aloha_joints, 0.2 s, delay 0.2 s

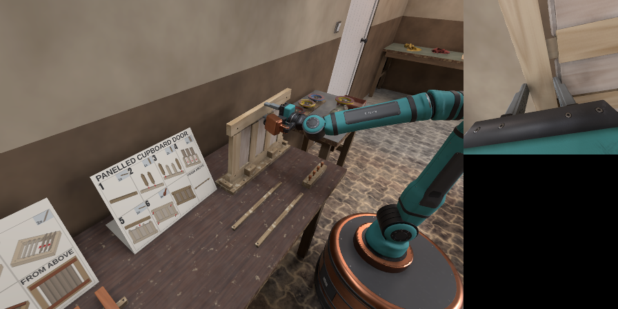R joints -26 -11 123 -126 34 39, 698 201 309, 100 -1 0, 0 -4 -100, 50. Base. Camera 195 1075 774, 51 -64 -58, -77 -64 3
[-0.456, -0.188, 2.138, -2.207, 0.595, 0.684, 0.45, 0.000, 0.000, 0.000]

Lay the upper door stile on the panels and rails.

[-0.454, -0.181, 2.158, -2.243, 0.611, 0.768, 0.34, 0.000, 0.000, 0.000]
